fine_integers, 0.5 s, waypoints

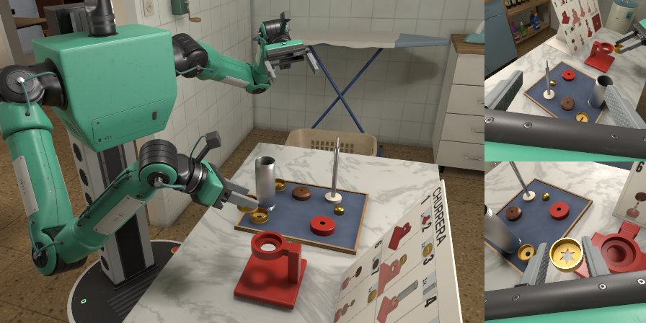R 621 3 164, 30 77 -56, 93 -36 0, 44. L 428 365 316, 81 -44 -38, -51 -85 -10, 110. Base. Camera 1165 -476 633, -67 58 -47, 67 74 -3
62138,329,16414,-19757,-13520,-10452,4422,42787,36490,31620,23351,-7353,16073,11000,0,0,0

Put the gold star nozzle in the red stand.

66395,-737,15998,-19754,-13512,-10450,3450,42782,36476,31617,23352,-7360,16082,11000,-4,-11,-3
